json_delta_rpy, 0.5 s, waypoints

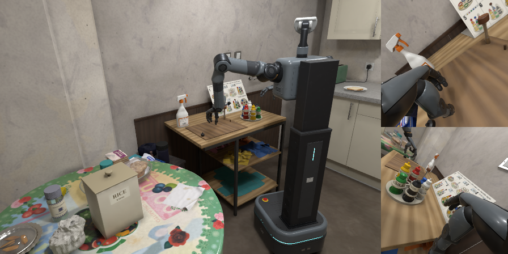R 707 -161 135, 7 28 -96, 26 92 29, 96, tips 17 -13 122, 29 106 123, 6 107 125, -18 107 121. L 379 474 90, 1 0 -100, -91 -41 -1, 46, tips 17 -16 124, 26 -78 125, 6 -78 125, -13 -40 67. Base. Camera -1325 985 762, 91 -18 -37, -21 -98 -5

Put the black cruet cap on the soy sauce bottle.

{"right": {"position": {"x": 0.1, "y": 0.0, "z": 0.0}, "grip": 0.99, "thumb": {"thumb_x": 0.1, "thumb_y": -0.1, "thumb_z": 0.6}, "index": {"index_x": 0.0, "index_y": 0.1, "index_z": 0.0}, "middle": {"middle_x": 0.0, "middle_y": 0.2, "middle_z": 0.0}, "ring": {"ring_x": -0.5, "ring_y": -0.1, "ring_z": 0.0}}, "left": {"position": {"x": -56.4, "y": 92.9, "z": -32.3}, "rotation": {"roll": 0.0, "pitch": 0.2, "yaw": 7.9}, "grip": 0.47, "thumb": {"thumb_x": 0.1, "thumb_y": -0.1, "thumb_z": 0.0}, "index": {"index_x": 0.1, "index_y": -0.3, "index_z": 0.0}, "ring": {"ring_x": -0.1, "ring_y": -0.1, "ring_z": -0.5}}, "base": {"forward": 0.1, "left": 0.0, "turn_left": 0.0}}
